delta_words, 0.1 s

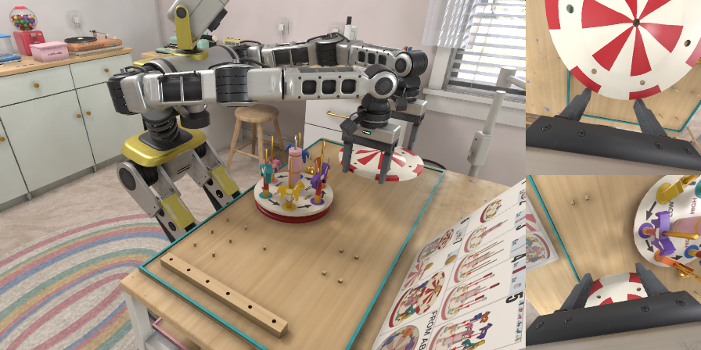R 234 397 709, 0 100 0, -80 0 60, 77. L 359 397 877, 0 100 0, -80 0 59, 76. Base. Camera 527, 0 50 87, 100 0 0

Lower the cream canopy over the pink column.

R up 43 away 4 cw 1 tipright 1 close 1 L left 1 up 43 near 3 tipnear 1 cw 1 close 1 B500500500
